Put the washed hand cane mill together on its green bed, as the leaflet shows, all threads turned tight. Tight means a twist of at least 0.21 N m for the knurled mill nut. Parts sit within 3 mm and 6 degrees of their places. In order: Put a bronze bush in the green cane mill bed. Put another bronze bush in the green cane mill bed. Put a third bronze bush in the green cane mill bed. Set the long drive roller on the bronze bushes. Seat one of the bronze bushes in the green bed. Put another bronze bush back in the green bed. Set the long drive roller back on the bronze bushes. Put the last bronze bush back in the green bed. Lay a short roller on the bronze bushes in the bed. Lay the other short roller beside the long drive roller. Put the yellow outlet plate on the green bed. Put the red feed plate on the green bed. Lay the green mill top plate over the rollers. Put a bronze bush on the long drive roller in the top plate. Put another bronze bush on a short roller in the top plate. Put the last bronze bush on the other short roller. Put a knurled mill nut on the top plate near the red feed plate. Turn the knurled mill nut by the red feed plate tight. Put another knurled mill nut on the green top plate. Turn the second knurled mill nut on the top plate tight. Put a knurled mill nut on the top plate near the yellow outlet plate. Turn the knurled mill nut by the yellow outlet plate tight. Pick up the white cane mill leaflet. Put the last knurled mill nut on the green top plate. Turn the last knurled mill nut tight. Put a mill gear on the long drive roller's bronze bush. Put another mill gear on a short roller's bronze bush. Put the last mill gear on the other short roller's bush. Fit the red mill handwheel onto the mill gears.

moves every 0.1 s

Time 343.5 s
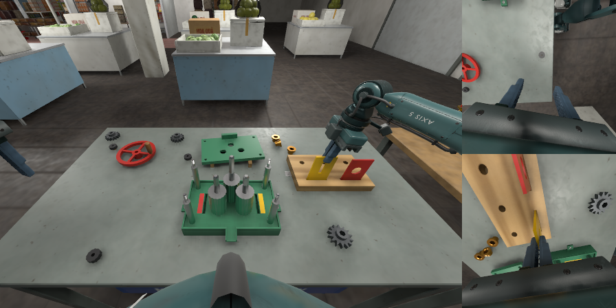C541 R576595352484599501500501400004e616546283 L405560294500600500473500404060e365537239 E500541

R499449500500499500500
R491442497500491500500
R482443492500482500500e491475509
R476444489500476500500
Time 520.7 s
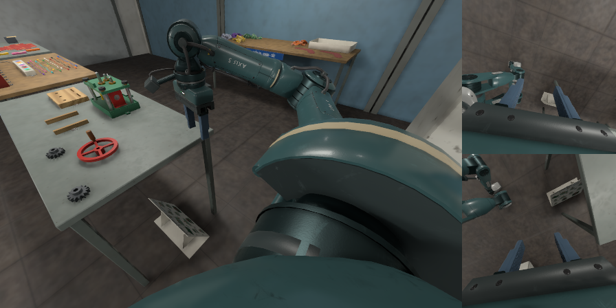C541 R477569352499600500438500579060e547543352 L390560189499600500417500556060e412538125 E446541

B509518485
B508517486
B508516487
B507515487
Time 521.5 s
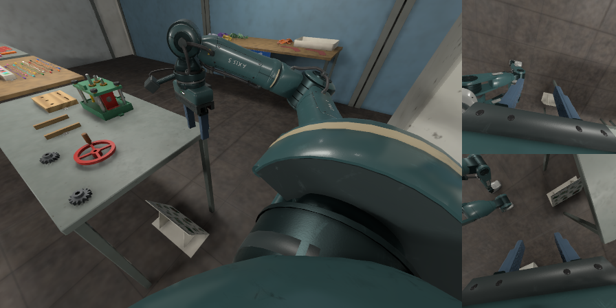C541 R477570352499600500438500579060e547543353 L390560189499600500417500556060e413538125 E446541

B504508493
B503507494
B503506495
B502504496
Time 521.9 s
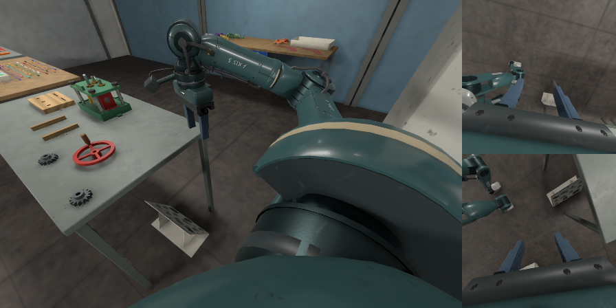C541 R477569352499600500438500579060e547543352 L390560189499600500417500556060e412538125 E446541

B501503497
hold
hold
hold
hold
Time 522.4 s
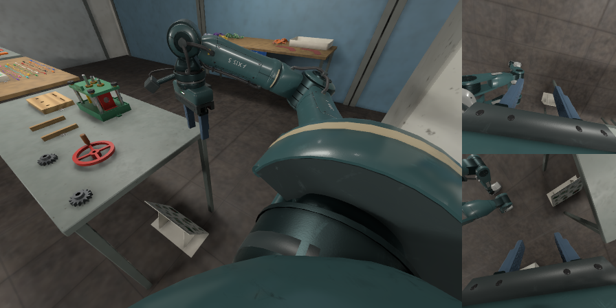C541 R477570351499600500438500579060e547543352 L390560189499600500417500556060e412538125 E446541

E505501
E523502
E554504
E588507
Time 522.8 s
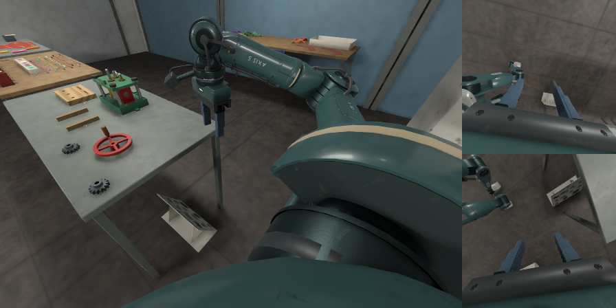C542 R493569354499600500449500586060e563542345 L386560203499600500425500566060e399538137 E453542

E617509
E634511
E638511
E627510
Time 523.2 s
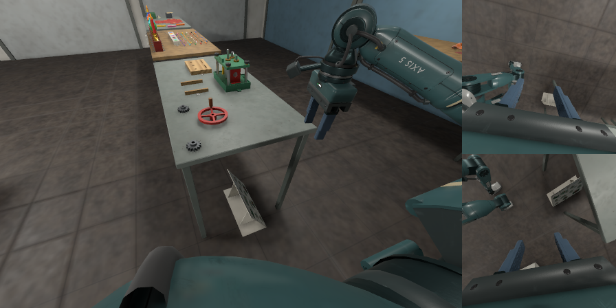C544 R553568342499600500495500600060e611542302 L388559260499600500465500594060e369537195 E481544

E603508
E569505
hold
hold
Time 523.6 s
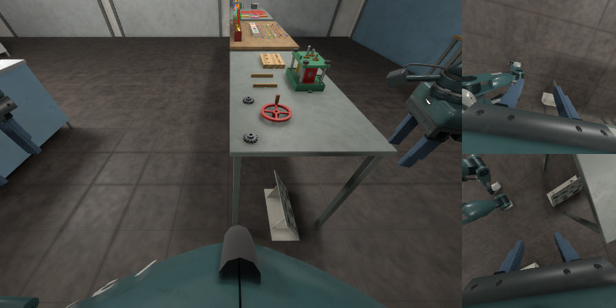C546 R592568315499600501532500595060e630541257 L408559299500600500502500600060e366536246 E502546

hold
hold
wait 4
R498502501500500501500
R495506502500499503500
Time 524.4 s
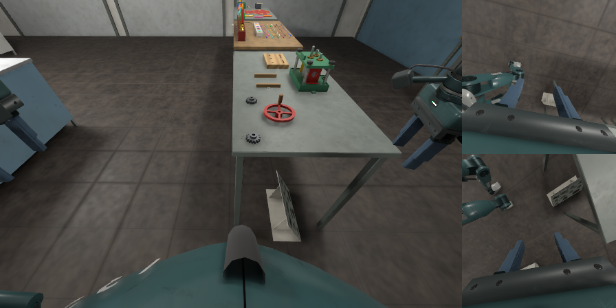C546 R592568315499600501533500594060e631541256 L409559300500600500503500600060e366536247 E503546

R491510502500498505500
R488514503500498507500
R484517504500499509500
R481520504500499512500
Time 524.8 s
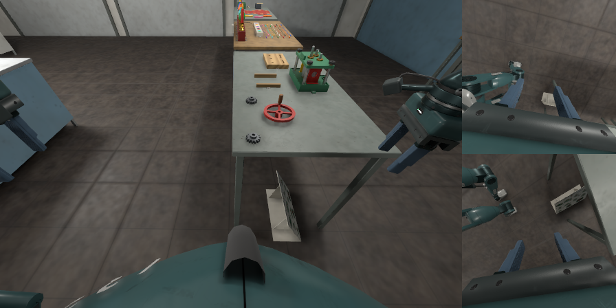C546 R587574316489599500530503595060e631543256 L409559300500600500503500600060e366536247 E503546

R478522504501499514500e501504495
R476523504501500515500e502503493
R473524504501501516500e501505495
R471526504501502518500e501504495
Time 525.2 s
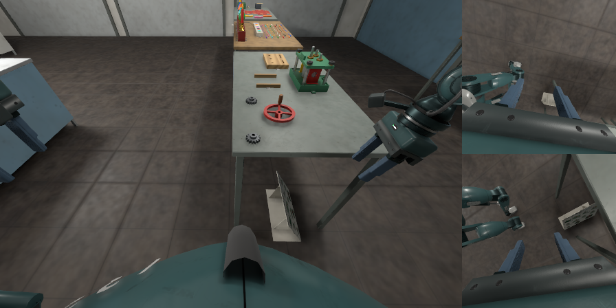C546 R577584318468595501529509595060e631545253 L408559300500600501503500600060e366536247 E503546

R471526505501504519500
R473525505502507519500
R474525505502509519500
R477524506502511519500
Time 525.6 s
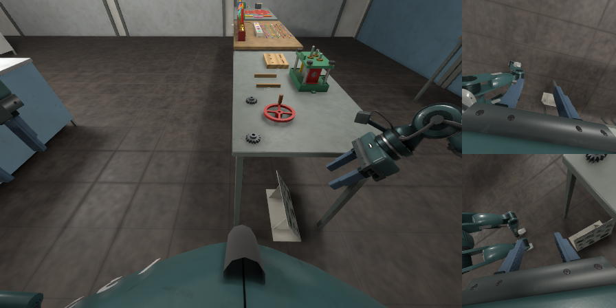C546 R566594320446584506532514594060e632548250 L408559300500600500503500600060e366536247 E503546

R482525508502515518500e502504490
R488527509502518517500e502502490
R495528510502520515500
R502531509502522512500
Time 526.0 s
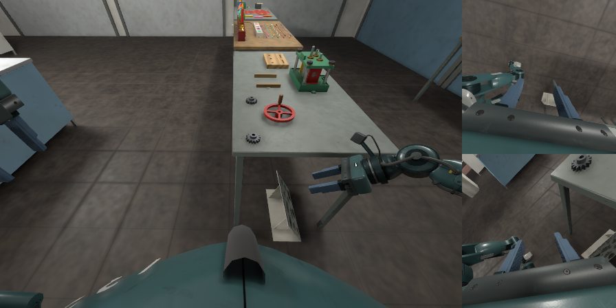C546 R559605323429567523548522585060e632551246 L409559300500600500503500600060e366536247 E503546

R510535507501524509500
R518539504500526506500
R526543501499527502500e501503491
R534548494498528498500e501501493
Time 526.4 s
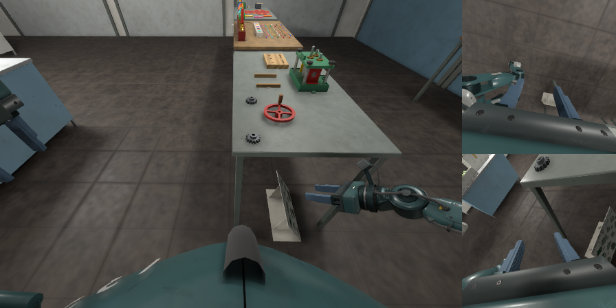C546 R566624326437558552575529559060e633553242 L409559300500600500503500600060e366536247 E503546

R541553486497528495500e500504492
R546556477495526491500e500506492
R550556468493525488500e499507493
R554555458490523484500
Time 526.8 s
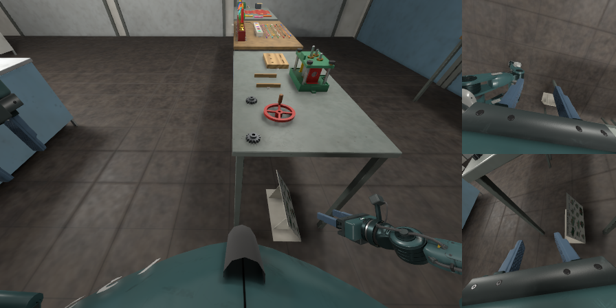C546 R585647316469568567595522523060e633555238 L409558300500600500503500600060e366536247 E503546

R554552448489521482500
R552545443488518480500
R550539438487515480500
R546530438487513480500
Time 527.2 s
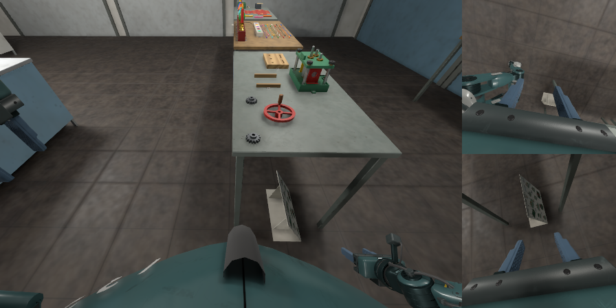C546 R608667292507582557600495494060e632558236 L409559300500600500503500600060e366536247 E503546

R542523438487511481500
R537516442487508483500
R532510448488506485500
R526505454489505486500
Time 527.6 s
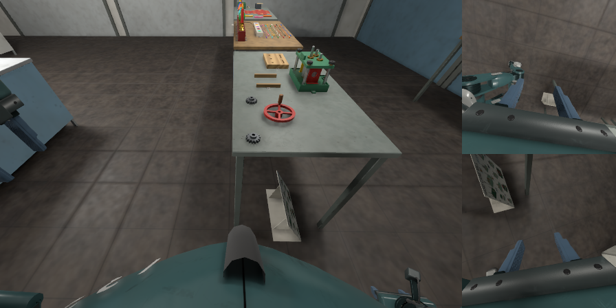C546 R625675267536585538593467485060e632559233 L408559300500600500503500600060e366536247 E503546

R521502462491504489500
R516501471493503491500
R511500480495502494500
R505500489497501497500
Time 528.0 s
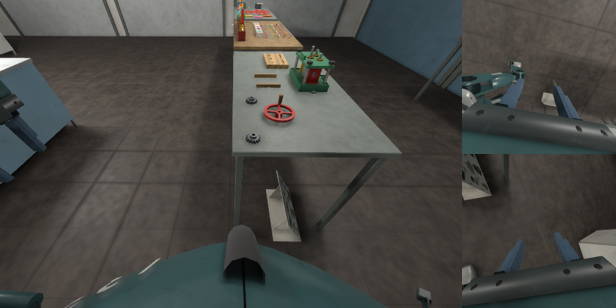C546 R632676253549583527587453485060e632560232 L408559300500600500503500600060e366536247 E503546

hold
hold
hold
B503502501
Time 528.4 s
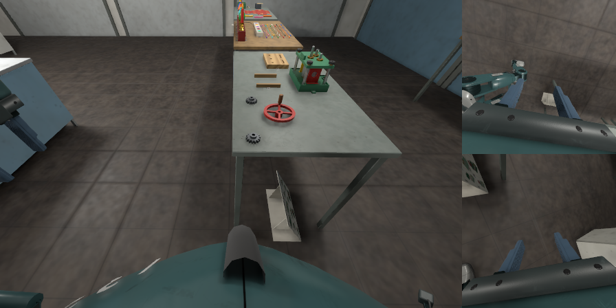C546 R632676252550583526587452485060e632560232 L408559300500600500503500600060e366536247 E503546

B509505503
B519511505
B528516508
B537522510
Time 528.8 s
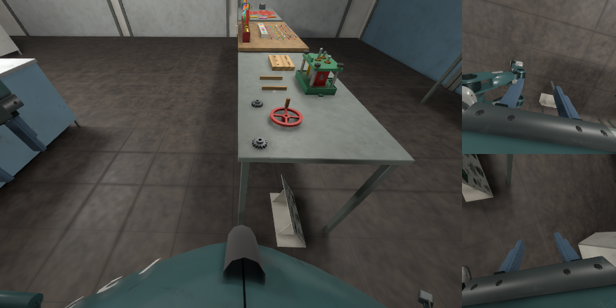C546 R632676252550583526587452485060e633560230 L408559300499600501503499600060e367536246 E503546

B544526512
B549529514
B554532516
B556533516
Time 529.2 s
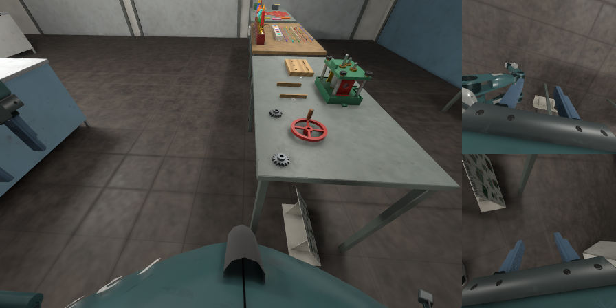C546 R632676252550583526587452485060e634560228 L408559300500600501503499600060e368536244 E503546

B557534516
B557534516
B556534516
B553531515
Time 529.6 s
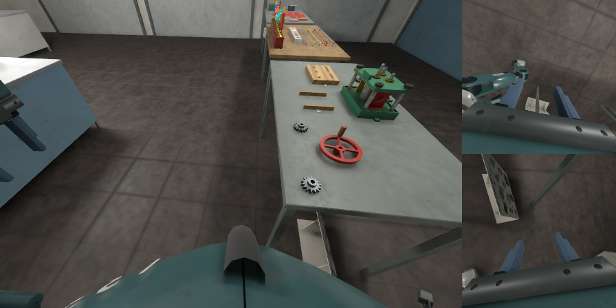C546 R633675252550583526587452485060e634560228 L409559300500600500503500600060e368536244 E503546

B547527514
B541524512
B532520510
B524515507
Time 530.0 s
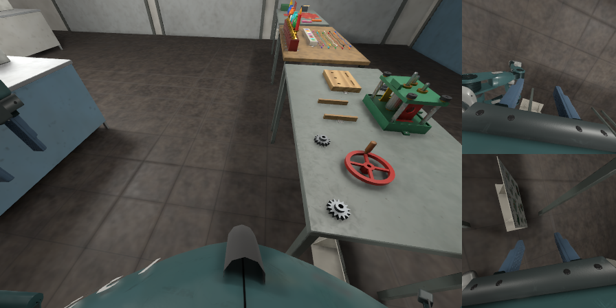C546 R633675252550583526587452485060e632560232 L409559300500600500503500600060e366536246 E503546

B516509504
hold
hold
hold
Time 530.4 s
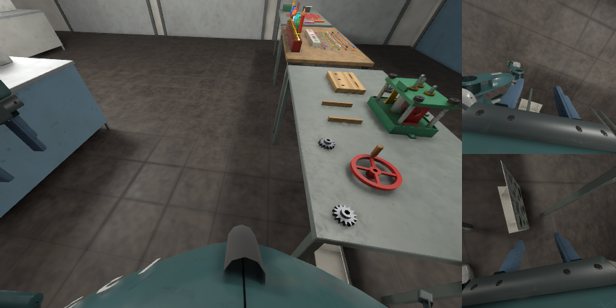C546 R632676252550583526587452485060e632560232 L408559300500600500503500600060e366536247 E503546

hold
hold
hold
hold
R500501500 L500501500
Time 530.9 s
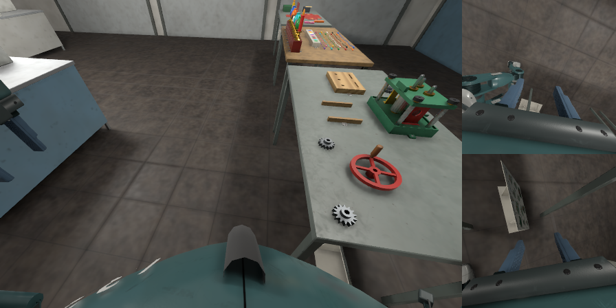C546 R632676252550583526587452485060e632560232 L409559300500600501503500600060e366536247 E503546

R500503500e500503500 L500503500e500503500
R500507500e500507500 L500507500e500508500
R500511500e500511500 L500511500e500512500
R500515500e500515500 L500515500e500515500
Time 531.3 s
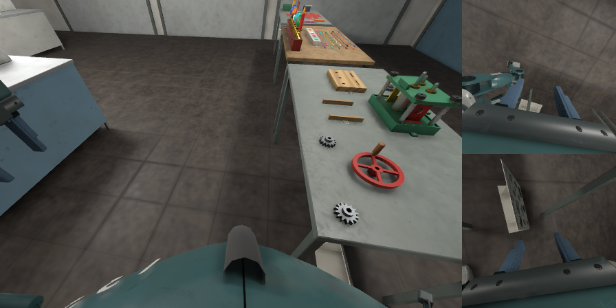C546 R632676252550583526587452485060e632561232 L408559300500600501502499600060e366536247 E503546

R500519500e500519500 L500519500e500518500
R500522500e500522500 L500522500e500520499
R500525500e499524501 L500525500e500521498
R500525500e499525501 L500525500e500521498
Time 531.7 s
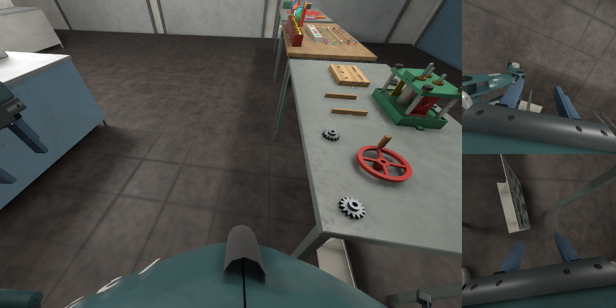C546 R633677252550583526587452485060e632560232 L408560300500600500502500600060e366535246 E503546

R499522501e500522500 L500522500e500521500
R499521500e500521500 L500521500e500522500
R500521500e500521500 L500521500e500522501
R500521500e500521500 L500521500e500522501
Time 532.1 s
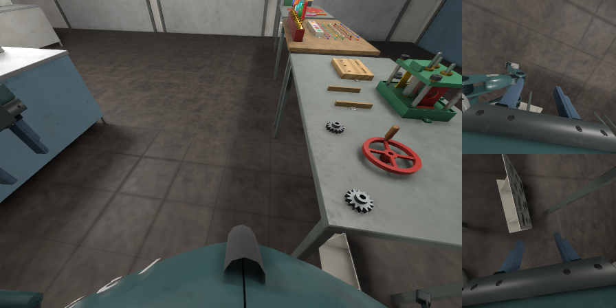C546 R632677252550583526587452485060e631561232 L408560300500600500502500600060e366535246 E503546

R500521500e500520500 L500521500e500521500
R500522500e500522500 L500522500e500521500
R500521500e500521500 L500520500e500521500
R500521500e500521500 L500520500e500521500
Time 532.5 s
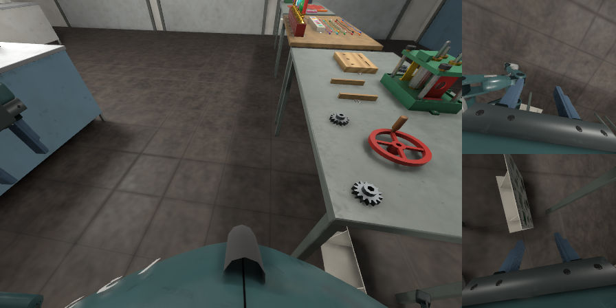C546 R632677252550583526587452485060e631561232 L408560300500600501503499600060e366535246 E503546

R500520500e500520500 L500521500e500521501
R500521500e500521500 L500522500e500521500
R500520500e500520500 L500520500e500520500
R500520500e500520500 L500520500e500520500
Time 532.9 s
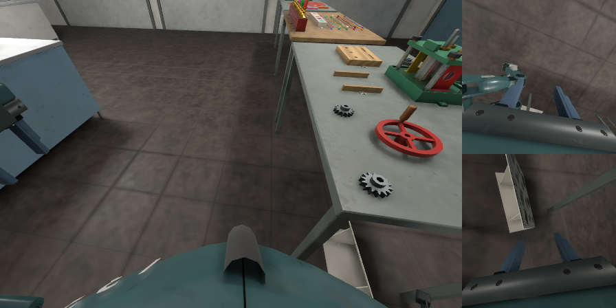C546 R632677252550583526587452485060e631561232 L408561300500600500503500600060e366535246 E503546

R500519500e500519499 L500519500e500520501
R500519500e500519499 L500519500e500520501
R500520500e500520500 L500520500e500519500
R500520500e500520501 L500520500e500519500
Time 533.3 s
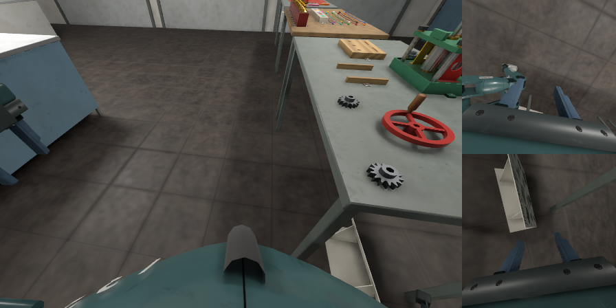C546 R632678252550583526587452485060e631561232 L408561300500600500503500600060e366535246 E503546

R500519500e500519500 L500518500e500519500
R500519500e500519500 L500519500e500519500
R500519500e500519500 L500519500e500519500
R500519500e500519500 L500520500e500519500
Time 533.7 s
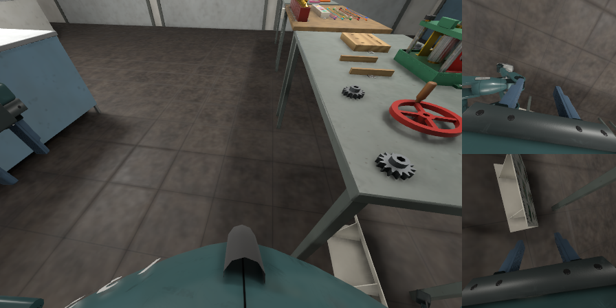C546 R632678252550583526587452485060e631562232 L408561300500600500503500600060e366536246 E503546

R500519500e500519500 L500519500e500519500
R500519500e500519500 L500519500e500519500
R500518500e501518500 L500517500e500519501
R500519500e501519500 L500519500e500520501
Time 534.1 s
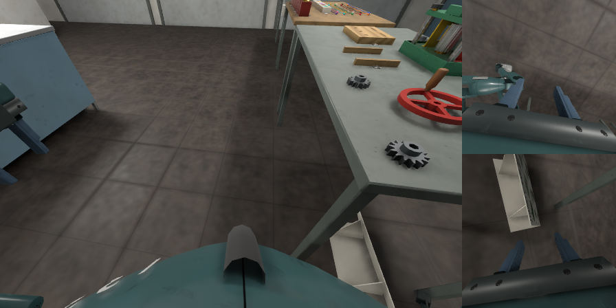C546 R632677252550583526587452485060e631561232 L408560300500600501503499600060e366535246 E503546

R500520500e500520500 L500521500e500521500
R500521500e500521500 L500522500e500521500
R500519500e500519499 L500519500e500520501
R500516500e501516499 L500516500e500519502
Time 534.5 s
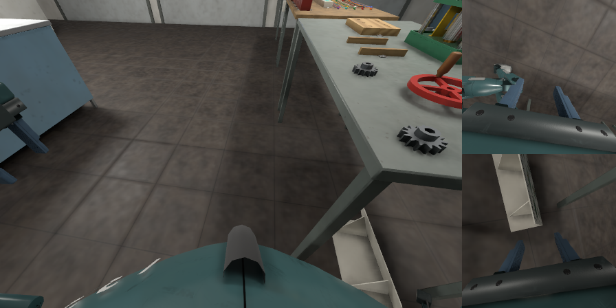C546 R632677252550583526587452485060e631562232 L408560300500600500503500600060e366536246 E503546

R500512500e502513499 L500512500e500518503
R500508500 L500508500e500512502
hold
L500501500
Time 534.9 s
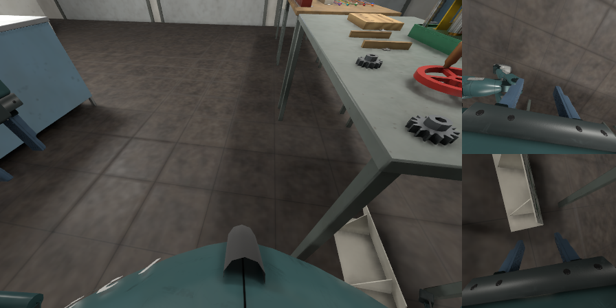C546 R632675252550583526587452485060e632560232 L408558300500600500503500600060e366536247 E503546

R500501500
hold
hold
R502501510
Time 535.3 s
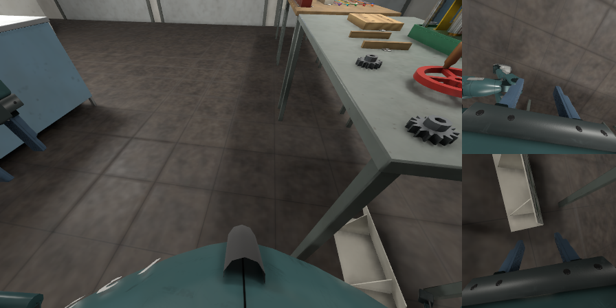C546 R633675253550583526587452485060e632560232 L408559300500600500503500600060e366536247 E503546

R504501522500500500496
R506501535
R508501544500499499497
R508502549
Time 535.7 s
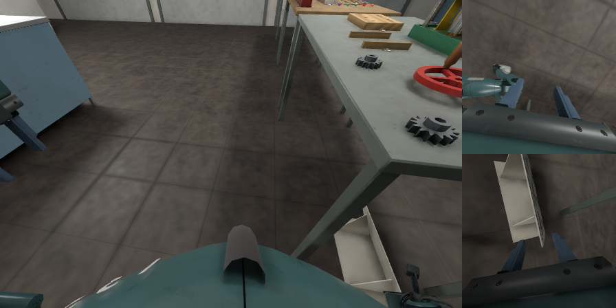C546 R635676269551582526586452486053e631562235 L408559300500600500503500600060e366536247 E503546

R508502548500500500497
R508501548500500500500
R508500549500499499497
R508501548e493510521
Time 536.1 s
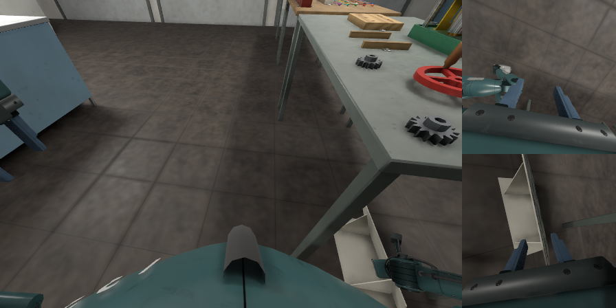C546 R639676290551582526586451486047e629566241 L408559300500600500503500600060e366536247 E503546

R508501549e491511525
R508501549
R508501545500499499497
R506500537
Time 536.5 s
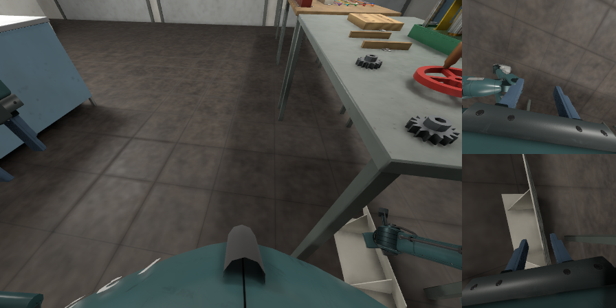C546 R642677310551582527586450487044e625570251 L408559300500600500503500600060e366536247 E503546

R504500526
R502500513
hold
hold
hold
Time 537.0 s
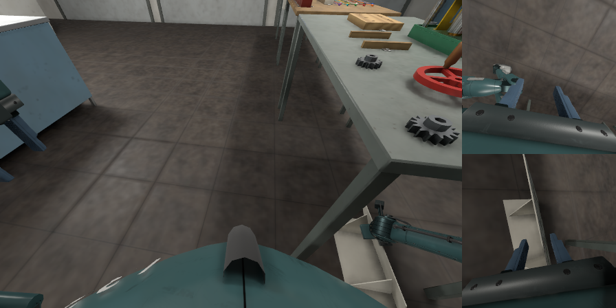C546 R643676315551581527586450487044e623572255 L408559300500600500503500600060e366536247 E503546

hold
hold
R501501499
hold
R501500499
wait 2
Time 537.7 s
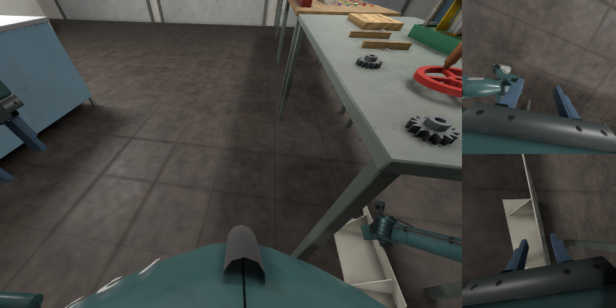C546 R644676314551581527586450487044e623572255 L408559300500600500503500600060e366536247 E503546

R503506499500500500496
R506511499
R508515499500500500494
R510515499500500500494
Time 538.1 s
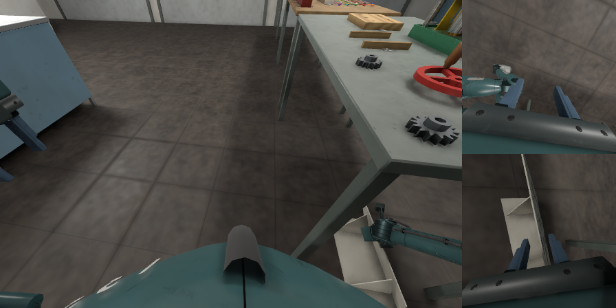C546 R646681314552581527586450487038e621575256 L408559300500600500503500600060e366536247 E503546

R510517498500500500494
R511517498500500500496
R509515499
R507512499
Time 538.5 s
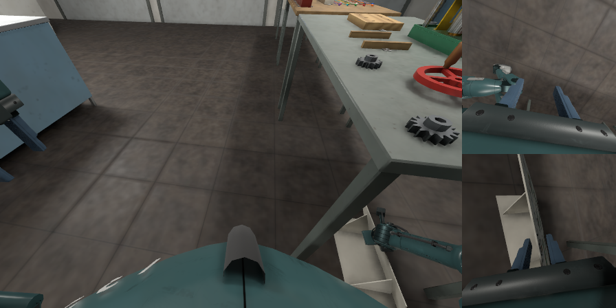C546 R650688313551582526586450487030e617580257 L408559300500600500503500600060e366536247 E503546

R504506500
hold
R500500500
R499500500501500500494
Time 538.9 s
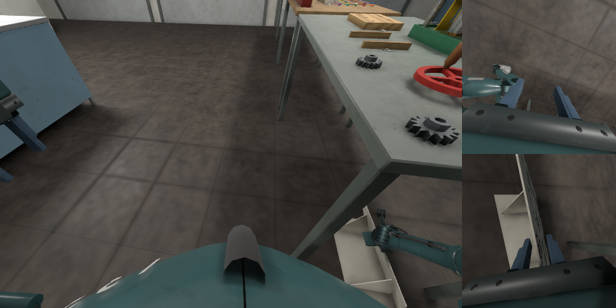C546 R651689313551582527586450487030e616582258 L408559300500600500503500600060e366536247 E503546

hold
R500500500500500500494
R501500500500500500494
R500500500500500500494
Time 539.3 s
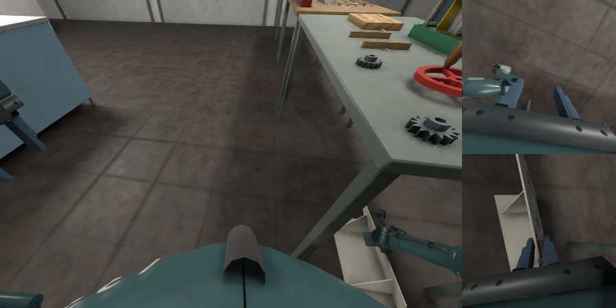C546 R651689313551581527586450487018e616582258 L408559300500600500503500600060e366536247 E503546

R500500500500500500494
R500500500500500500495
R500500500500500500496
R500500500500500500497
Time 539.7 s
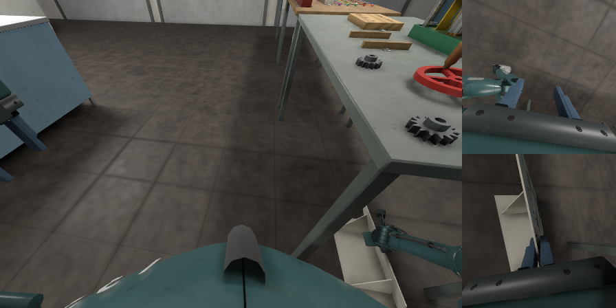C546 R651689313551581527586450487007e616582258 L408559300500600500503500600060e366536247 E503546

R500500500500500500497
hold
hold
hold
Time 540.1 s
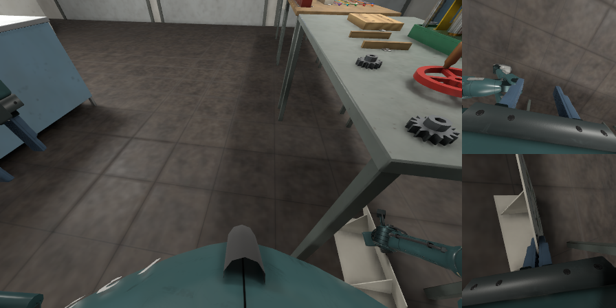C546 R651689313552581527585450486003e616582258 L408559300500600500503500600060e366536247 E503546

R499500500500500501497
hold
hold
R500501500499500501504
R500499500
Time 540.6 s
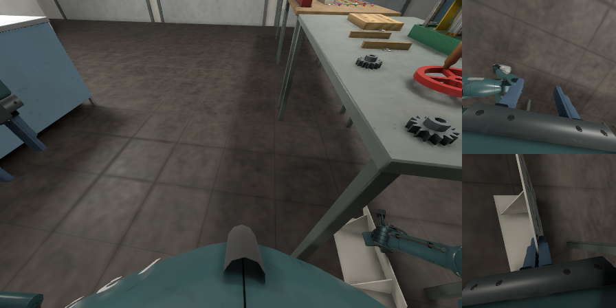C546 R651689313552581527585450486003e616582258 L408559300500600500503500600060e366536247 E503546

R500494499
R500487499e511486498
R501481500e513482497
R501479500
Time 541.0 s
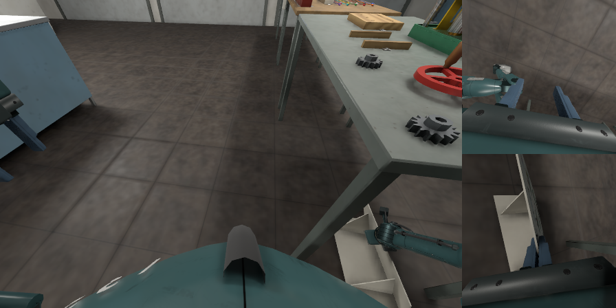C546 R651684313551582526586451487003e619577257 L408559300500600500503500600060e366536247 E503546

R500480500
R501483500
R501490501
hold
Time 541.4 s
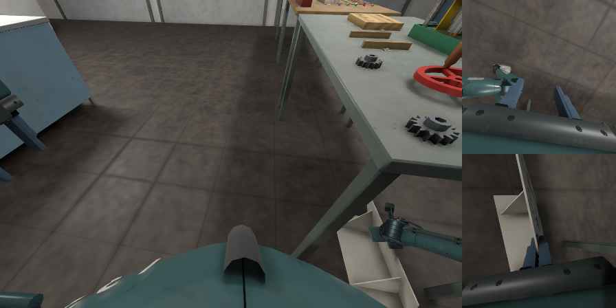C546 R651678313551582526586451487003e623572254 L408559300500600500503500600060e366536247 E503546

hold
R500499500500500499500
hold
B499500500
